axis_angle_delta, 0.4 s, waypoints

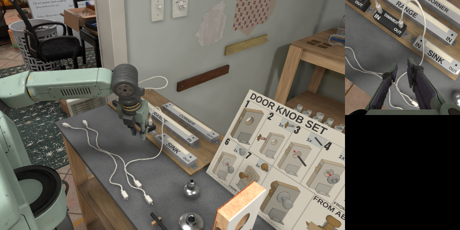R 606 203 102, 27 19 -94, 58 -81 0, 24. Base. Camera 220 -404 659, 55 62 -56, 77 -64 4

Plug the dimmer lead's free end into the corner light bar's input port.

position: -2.8 -4.5 -0.2; rotation: -0.40 0.40 0.82 26.2
base: 0.0 0.0 0.0
